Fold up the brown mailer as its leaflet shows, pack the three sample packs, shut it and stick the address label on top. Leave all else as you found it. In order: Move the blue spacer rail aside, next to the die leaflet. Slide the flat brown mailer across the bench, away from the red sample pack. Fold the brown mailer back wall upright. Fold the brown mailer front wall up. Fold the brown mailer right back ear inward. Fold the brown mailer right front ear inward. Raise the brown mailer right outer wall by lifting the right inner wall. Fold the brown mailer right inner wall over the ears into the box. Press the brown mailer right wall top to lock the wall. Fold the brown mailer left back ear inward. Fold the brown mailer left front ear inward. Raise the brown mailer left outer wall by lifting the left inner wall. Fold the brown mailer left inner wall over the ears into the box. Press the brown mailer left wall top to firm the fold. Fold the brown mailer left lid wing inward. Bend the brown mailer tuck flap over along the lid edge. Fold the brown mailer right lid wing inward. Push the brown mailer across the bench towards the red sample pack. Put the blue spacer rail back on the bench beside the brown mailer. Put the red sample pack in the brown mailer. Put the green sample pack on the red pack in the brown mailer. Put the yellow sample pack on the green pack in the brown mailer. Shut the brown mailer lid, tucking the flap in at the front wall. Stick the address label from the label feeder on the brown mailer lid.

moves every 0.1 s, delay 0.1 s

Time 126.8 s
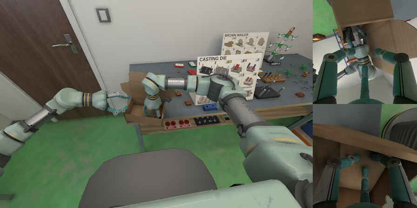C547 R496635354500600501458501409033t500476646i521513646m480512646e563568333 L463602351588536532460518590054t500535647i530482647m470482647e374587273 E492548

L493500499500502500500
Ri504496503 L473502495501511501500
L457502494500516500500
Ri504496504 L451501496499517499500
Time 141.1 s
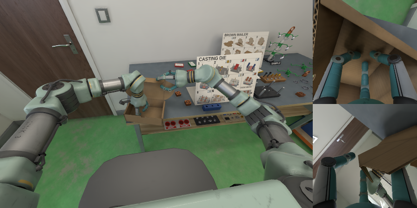C547 R508595381411537527480522405049t500465646i521517645m467513647e603588311 L475635360498600505423495564025t500522647i516489646m482490646e420564316 E492548

R503503495503500498500i517494502 Li526501506
R509495490508501496500i518497502m506509499 Lm491492504
R515489486511502495500i517498502m507507499 Li527501506m490491504
R517488486508502496500i513499501 Li527501506
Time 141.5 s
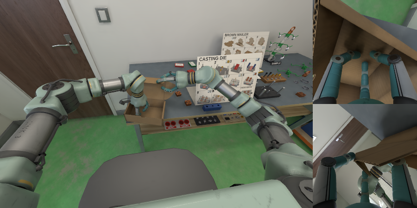C547 R509596380411537528481525405054t500465646i529514646m468519647e604588310 L476635359498600505423495564026t500522647i517489646m482490646e421564316 E492548

R517495487495502499500m506502499
R515504489481502503500i506497500m506501499 L496516497
R514512490471502505500i502499500 Li523497505
R513515491466501506500i500500501m506499498 Li522497505
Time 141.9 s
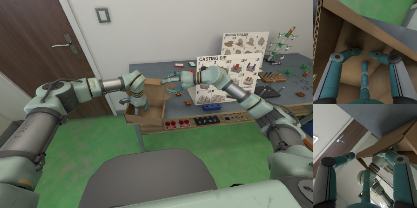C547 R515594375412539528478520404061t500465646i540513647m470524647e610586306 L475635359497600505423495564031t500522647i524494647m480488647e421563316 E492548

R513516491465501506500i496502500 L496516497i519493505
R513515490464501507500i492504499m507497498 Li518493505m493495503
R512515489464501507500i492504499m507495498 Li516492506
R512513489464501507500i494502499m499494500 Li515491506
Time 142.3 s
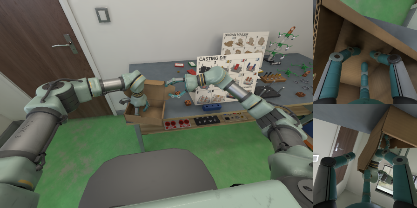C547 R519599371409540514477480405056t500465646i535516647m475523646e610586305 L475635359497600504423495564032t500522647i525494647m480487647e421563316 E492548

R512513489465501506500i497501500m495495501 L495515496m493496503
R510511488470501506500m495497501 Li514490505m494496502
R504507482485502504500 L496515497i513489505m494497502
R497502476503502501500 Li513489505m495498502
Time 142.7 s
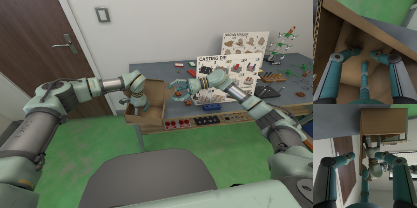C547 R523603367406535500479444420054t500465646i531518647m471517646e610587304 L475635359497600504424495564032t500522647i524493647m479486647e421563316 E492548

R491498472519503499500 Li513491505
R486496472528505497500 Li512491505m496500502
R479496473530508496500
R472496476527510496500t500502500e512506481 Li511490505m497501502
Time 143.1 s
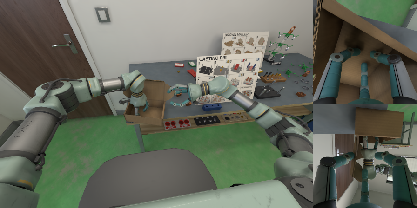C547 R521603358407536512474461412055t500463647i531518647m470517646e616589297 L475635359497600504424495564032t500522647i524493647m479486647e421563316 E492548

R465496481519512497500e502507493 Li510490505m497501501
R461495488511513498500t500504500e491511503 Li509489505m497502501
R460495497504515500500t500504500
R462494505501515501500 Li508488505m498502501
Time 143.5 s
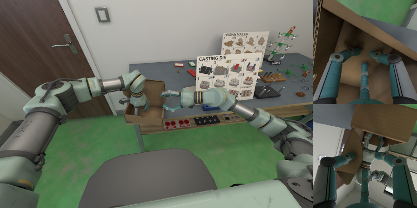C547 R511603353412535532459482410055t500463647i531518647m470517646e618591293 L475635359497600504424495564032t500522647i524493647m479487647e420563316 E492548

R473496506499511502500 Li507487505m499503501
R488498504499505501500t500503500
R510501498500495500500t500501500 Li506486505m500504501
R527502493501488499500e525480488 Li505486505
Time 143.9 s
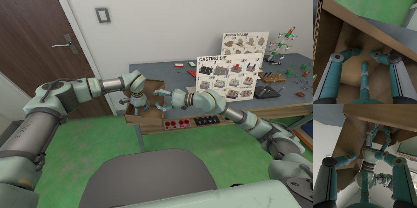C547 R504602355416534542450481415052t500467647i531518647m470517646e612598296 L475635359497600505424495564032t500522647i523493647m479486647e421563316 E492548

R542502492501485499500e530479480 Li505485504m501505500
R547501493499485500500t500498500e527485477 Li504485504m501506500
R536499496498489501500t500498500e518489484
Rt500498500 Li503484504m502506499
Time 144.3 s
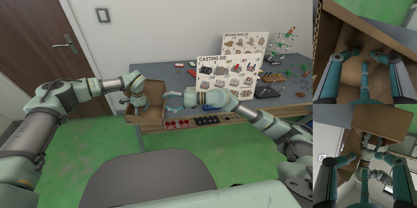C547 R517603352411535528464481409053t500467647i531518647m470517646e620591290 L475635359497600505424495565031t500522647i523493647m479488647e421563316 E492548

Li502484504
Li502483504
Li501482504
Li501482504m501501500
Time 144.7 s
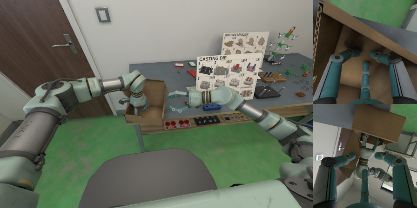C547 R520602351409535524467480408054t500465647i531518647m470517646e623590288 L475635359496600504424494564028t500522647i521491646m480492646e421563316 E492548

Li501482504m501500500
Li501482504m501499500
R500500499
Li500482504m502498500
Li500482504
Li500482504
Li500481504m501498501
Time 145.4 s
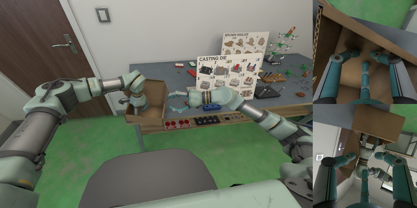C547 R520603351409535524467480408054t500465647i531518647m470517646e623590288 L474635359496600504424494564028t500522647i520489646m482490646e421563316 E492548

Lm501497501
Li500481504
L500500499500500500500i499481504
L501501498
R500499500 L503500498503499498500m500498500
L504499498507498495500i502489502m499500500
L503498499508498493500i503493501m499501499
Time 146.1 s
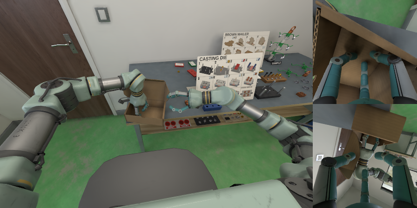C547 R520603351409535524467480408054t500465647i531518647m470517646e623589287 L474634359496600504424494564031t500522647i517478649m482488647e421562315 E492548

Li503496501
Li502499500
L500500499502499499500i501502500
Li501503499
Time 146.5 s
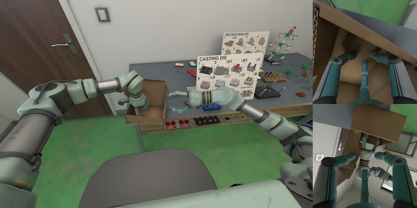C547 R520602351409535524467480408054t500465647i531518647m470517646e624589287 L476633359502599510423495563033t500522647i518476649m481489646e417564314 E492548

Li501505499
Li501506499
Li500506499
Li500506499
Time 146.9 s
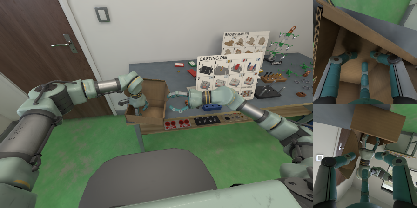C547 R520603350409535524467480408054t500465647i531518647m470517646e623589287 L475634359502599511422494562030t500522647i519482648m481489646e417564314 E492548

L499498498i500505499
L498498497i500504500
L497498497i500503500
hold
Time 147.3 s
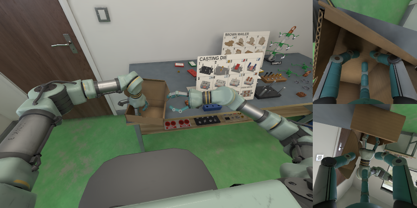C547 R520603350409535524467480408054t500465647i531518647m470517646e623589287 L475634359502599511422494562028t500522647i519488647m481489646e416564313 E492548

hold
hold
hold
R514499487t500495500i504502500m495503501 L514499498502494500500
R528499478500499499500 L528499498504488499500
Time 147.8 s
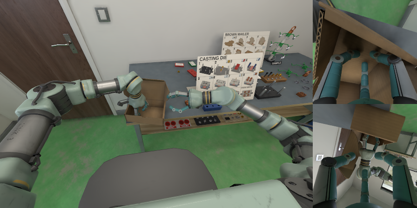C547 R520603350409535524467480408054t500465647i531518647m470517646e623589287 L475634358502599511422494562028t500522647i519489647m481489646e416564313 E492548

R542499478501497494500m496502500 L537499499506484499500
R546499487501494487500 L535498503507482500500
R548499501502490478500 L520499512506484500500
R548500511501488471500 L505500521504486500500
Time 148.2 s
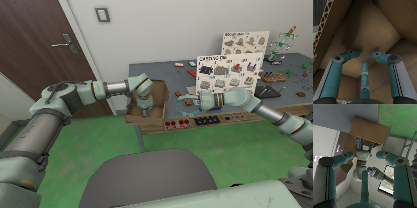C547 R534603345412542521469483406063t500460647i534520647m466520647e631582279 L486633359499598518412491547028t500522647i519489647m481489646e423565316 E492548

R549500516501486468500 L493500528
R550501517501486467500 L490499530502496499500
R551501517501486466500 L489498530
R550501516501486466500 L489498530501500500500
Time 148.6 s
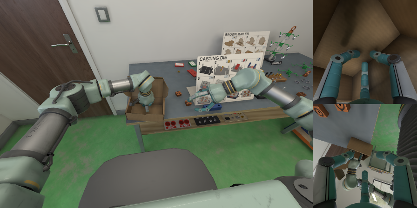C547 R551605349430571509481494402063t500460647i534520647m466520647e631572284 L485634368498598520408490537028t500522647i519489647m481489646e429566316 E492548

R550501516501486466500 L490499530
R549501516501486466500 L489499530
R549502516502486466500 L489499530
R548503516502486466500 L490499528
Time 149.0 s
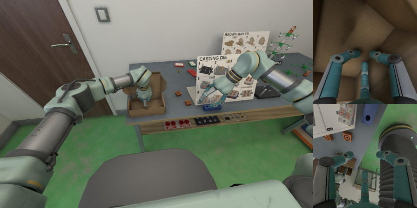C547 R569606355461592501496500400063t500460647i534520647m466520647e628564293 L482634379498598520408490538027t500522647i519489647m481489646e433566317 E492548

R545507516501487469500 L493499520
R541513515501489473500 L496497508
R531526512501492481500 L499488493i500499500
R522535509 L500476482
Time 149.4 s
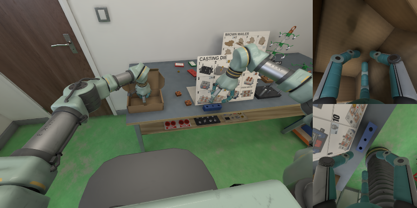C547 R586610361494600499511500401063t500460647i534520647m466520647e624558299 L480634385498598520408490538027t500522647i519489647m481489646e438566318 E492548

R511530505 L500461477
L499451478
L498443480
R499500499 L498442483
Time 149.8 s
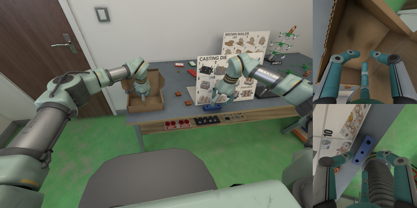C547 R590619363500600500513500401063t500460647i534520647m466520647e623560300 L480621379498598521408490538028t500522647i519489647m481489646e431559318 E492548

L498457488
hold
hold
hold
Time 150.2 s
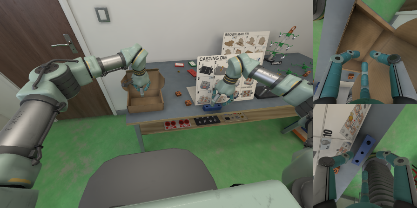C547 R590619363500600500513500401063t500460647i534520647m466520647e623561300 L480608376498598521408490538028t500522647i519489647m481489646e427549317 E492548

hold
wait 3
R499497498
R498496498
hold
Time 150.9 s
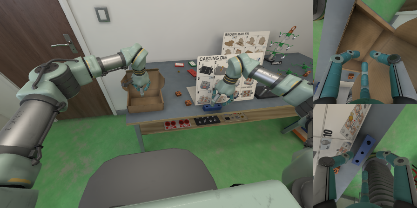C547 R590619363500600500513500401063t500460647i534520647m466520647e623561300 L480608376498598521408490538028t500522647i519489647m481489646e427549317 E492548

R499497498
hold
hold
hold
R499513499500501500500t500505500i495497500m504498500 L492491479
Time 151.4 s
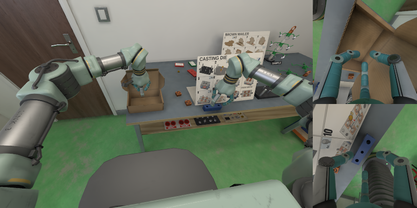C547 R590619362500600500513500401063t500460647i534520647m466520647e623560300 L480608376498598520408490538028t500522647i519489647m481489646e427549317 E492548

R500526499 L485484459500501500500
R500534499500502500500t500505500m504498500 L471479443499508500500
R500532499t500505500i495497500m504498500 L461481439497517501500
R500526499t500505500i495497500m504497500 L452482439495524502500
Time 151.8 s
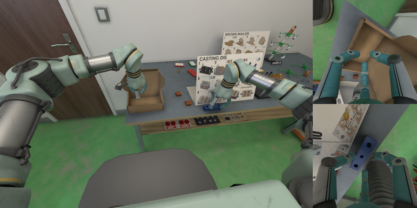C547 R590627362500600500512500401053t500466647i530517647m469518646e623564300 L474604363498598520410490542028t500522647i519489647m481489646e417546314 E492548

R500521499t500505500i495497500m504497500 L449484439494529503500
R499513499t500501500i495497500m504498500 L447484440493530503500
Ri495497500m504498500 L447485439493531503500
Rt500499500i495497500m504498500 L447484439493531502500
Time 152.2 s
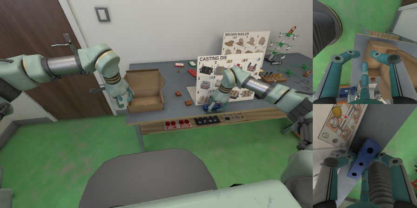C547 R591634363500600500511500401043t500468647i524514647m474515646e622568300 L458599343501599515428490569028t500522647i519489647m481489646e397541304 E492548

Ri495497500m504498500 L447485439493531502500
Ri495497500m504498500 L447485440493531502500
Ri499500499m504498500 L447485440494531503500
Rm504497500 L447484440494530503500
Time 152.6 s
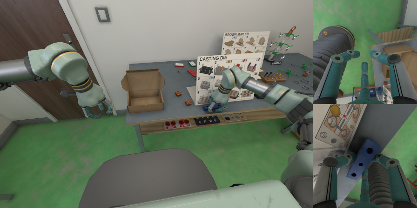C547 R591635363500600500511500401037t500467647i519511647m479513647e622568300 L440594324502600507457495590028t500522647i519489647m481489646e379537288 E492548

Rm504497500 L450485443494529503500
Ri501500500m504497500 L465489459495520502500
Rm505497499 L482494478497511501500
Rm505496499
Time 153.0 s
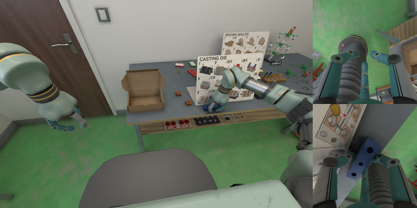C547 R591634363500600500511500401036t500467647i520512646m482511647e623568300 L425590307501600501485499599028t500522647i519488647m481489646e366534269 E492548

Rm505496499
hold
Rm505495499
Rm505495499
Rm505495499
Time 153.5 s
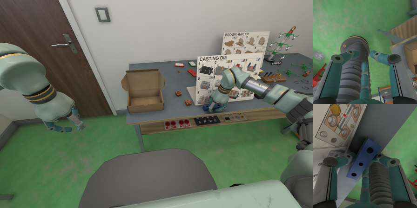C547 R590635363500600500511500401034t500467647i520512646m485511648e622568300 L424590306501600500487500599028t500522647i519489647m481489646e365534268 E492548

Rm506494499
R501498500
R501493500m507493498
R500486499m507493498
R495477497t500507498i495497498m507493495
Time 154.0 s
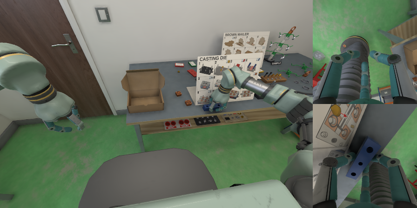C547 R591634363500600500511500401032t500466647i520512646m489509649e622568300 L425590306500600500487500599028t500522647i519489647m481489646e365534268 E492548

R491472495t500516494i485491493m515488489
R491477495t500525490i477486486m521484482
Rt500523491i479488487m521484482
Rt500512495i483491489m517492487
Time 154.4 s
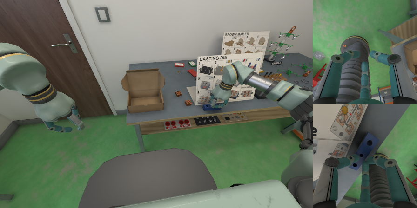C547 R589627362500600500511500401006t500480642i510505642m500498641e623565300 L425590306500600500487500599028t500522647i519489647m481489646e365534268 E492548

Rt500492505i508503506m491509509
Rt500493506i508501507m486510514
Rt500494506i508502507
Rt500503502i500497502m492506507
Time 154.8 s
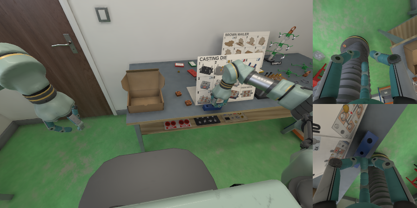C547 R588626362500600500511500401009t500480645i509508645m504496640e623564300 L425590306500600500487500599028t500522647i519489647m481489646e365534268 E492548

Rt500508501i497497500
Rt500472504i496497500
Rt500469501i502501499m492506500
R502498500500501500500t500499498i510506500m484510500
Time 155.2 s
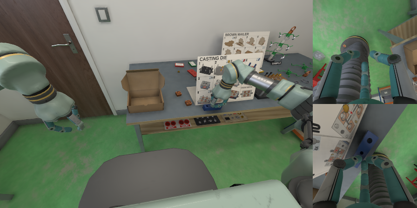C547 R588626362500600500511500401009t500479649i510506647m496501647e623564300 L425590306500600500487500599028t500522647i519489647m481489646e365534268 E492548

R505497502t500508496i517510500m478513500
R507496503500502500500t500501497i522513500m476514500
R507496504500502500500
R505497502m490506500
